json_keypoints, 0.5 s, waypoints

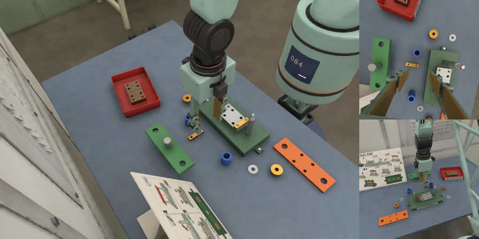R 595 -1 87, -1 1 -100, -100 1 1, 73. Base. Camera 929 376 790, -31 -50 -81, -81 59 -6
{"arm": {"points": [596.8, -2.4, 206.6, 641.9, -1.2, 86.1, 548.6, -0.4, 87.3]}, "base": [0.0, 0.0, 0.000]}

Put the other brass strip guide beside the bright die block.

{"arm": {"points": [626.6, -21.9, 170.9, 673.9, -22.1, 51.1, 580.5, -21.1, 50.6]}, "base": [0.0, -0.2, -0.001]}
